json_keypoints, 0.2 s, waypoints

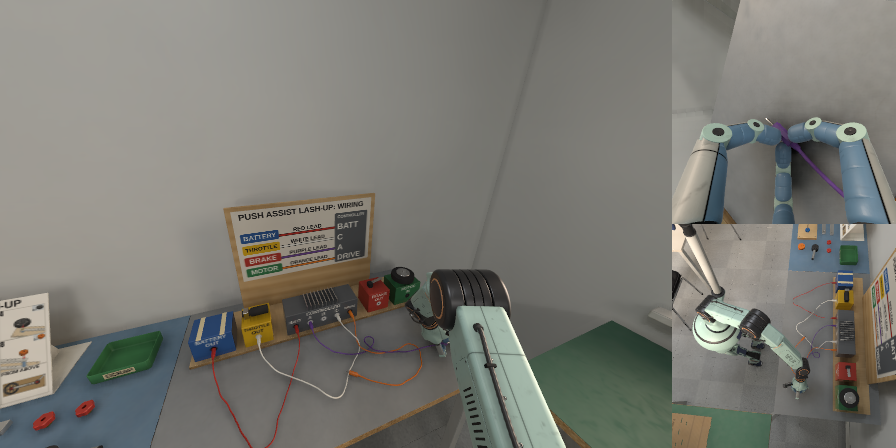R 484 -386 7, -4 -51 -86, 8 85 -51, 11, tips 0 -12 131, 13 6 133, -12 6 133. Base. Head -19 23. Camera 61 180 739, 87 -30 -39, -33 -94 0
{"arm": {"points": [489.0, -324.8, 109.7, 482.6, -399.4, 14.7, 485.0, -373.2, -1.1], "thumb": [0.0, -12.2, 130.6], "index": [12.6, 6.4, 132.5], "middle": [-12.3, 6.1, 132.9]}, "base": [0.0, 0.0, 0.000], "head": [-0.337, 0.404]}

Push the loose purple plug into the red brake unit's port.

{"arm": {"points": [489.1, -324.9, 113.2, 483.5, -395.0, 15.5, 485.1, -378.0, 5.2], "thumb": [0.0, -11.8, 131.1], "index": [5.2, 3.4, 127.6], "middle": [-4.8, 3.1, 127.4]}, "head": [-0.339, 0.402]}
